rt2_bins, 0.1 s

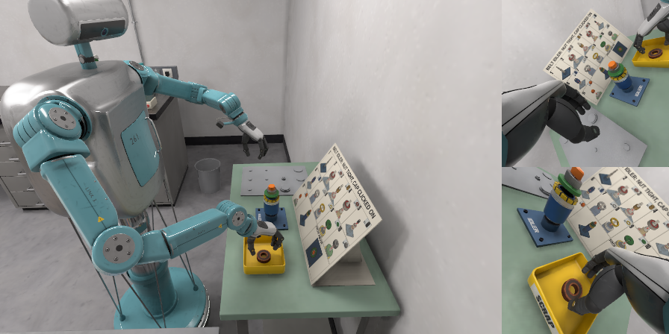R 509 -185 871, 0 0 -100, 92 39 0, 58, tips 15 10 124, 21 83 125, 4 83 125. L 487 164 1023, 0 0 -100, -92 39 0, 36, tips 15 -21 124, 21 -73 125, 4 -72 125. Base. Camera 482 -778 1552, -1 85 -53, 100 -1 -3

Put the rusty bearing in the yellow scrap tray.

0 124 125 144 128 128 128 96 128 128 128 128 128 128 128 128 128 128 128 128 128 128 128 158 128 128 128 128 128 128 128 128 128 128 128 128
